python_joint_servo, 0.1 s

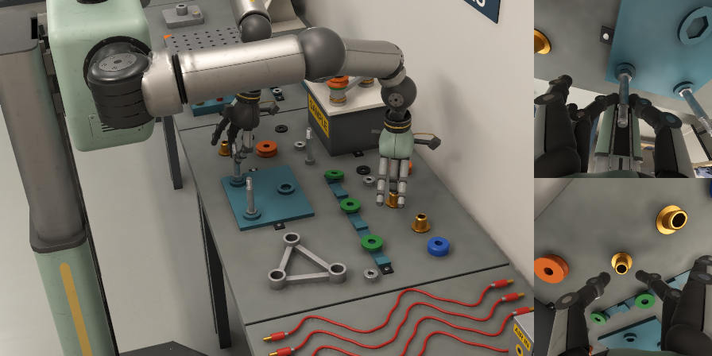R joints 95 5 -127 58 -60 22 -93, 652 -94 66, 1 0 -100, -49 -87 -1, 36, tips 0 -28 145, 23 100 132, 0 26 147, -23 103 129. L joints 98 29 -117 126 -64 8 -73, 319 106 94, -27 -4 -96, 22 -98 -2, 10, tips 0 16 145, 23 -78 145, 0 -12 146, -23 -78 145. Torso joints 805. Base. Camera 45 -1434 1067, 18 81 -56, 96 -26 -6
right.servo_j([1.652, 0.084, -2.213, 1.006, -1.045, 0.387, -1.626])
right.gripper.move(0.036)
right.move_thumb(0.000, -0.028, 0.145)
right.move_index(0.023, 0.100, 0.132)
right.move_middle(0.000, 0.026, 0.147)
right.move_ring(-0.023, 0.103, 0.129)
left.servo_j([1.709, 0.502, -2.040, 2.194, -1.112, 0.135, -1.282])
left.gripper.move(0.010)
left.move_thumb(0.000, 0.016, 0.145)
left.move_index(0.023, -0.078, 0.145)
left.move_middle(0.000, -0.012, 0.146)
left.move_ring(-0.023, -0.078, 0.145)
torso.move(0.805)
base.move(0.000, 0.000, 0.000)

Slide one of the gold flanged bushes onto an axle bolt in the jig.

right.gripper.move(0.037)
right.move_index(0.023, 0.103, 0.128)
right.move_middle(0.000, 0.027, 0.147)
left.servo_j([1.702, 0.500, -2.043, 2.189, -1.109, 0.128, -1.286])
left.gripper.move(0.000)
left.move_thumb(0.000, 0.004, 0.140)
left.move_middle(0.000, 0.006, 0.138)
